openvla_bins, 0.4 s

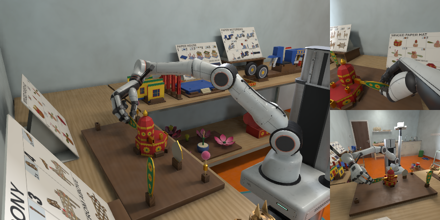R -158 36 1114, 22 94 -27, -86 6 -51, 0, tips 21 56 176, 34 76 177, 8 74 178, -14 61 79, -31 59 72. Base. Camera 542, 0 -93 -37

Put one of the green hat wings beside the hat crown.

129 128 127 128 128 128 0 128 128 128 128 128 128 128 128 128 128 128 128 128 128 128 128 128 128
